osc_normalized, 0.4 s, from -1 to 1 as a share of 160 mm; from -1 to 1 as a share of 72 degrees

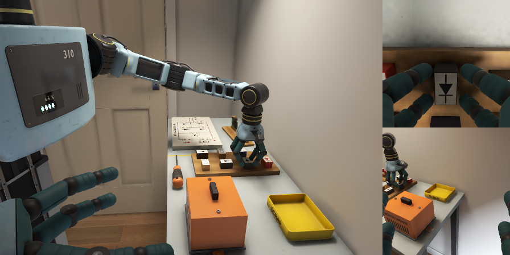R 383 -258 256, 69 71 -17, 71 -70 -2, 112, tips 19 -66 131, 19 66 131, -19 66 131, -19 -66 131. L 538 285 44, 0 0 -100, -96 -28 0, 27, tips 19 22 131, 19 -22 132, -19 -22 132, -19 22 132. Base. Camera 481 -428 435, -17 91 -37, 98 19 1

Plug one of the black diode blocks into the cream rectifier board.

[0.000, 0.000, 0.000, 0.000, 0.000, 0.000, -1.00, 0.000, 0.000, 0.000, 0.000, 0.000, 0.000, 0.000, 0.000, 0.000, 0.000, 0.000, 0.000, -0.001, 0.000, -0.007, 0.000, 0.000, 0.000, 0.93, 0.000, -0.096, -0.035, 0.000, 0.141, -0.060, 0.000, 0.141, -0.060, 0.000, -0.142, -0.060, 0.000, 0.000, 0.000]
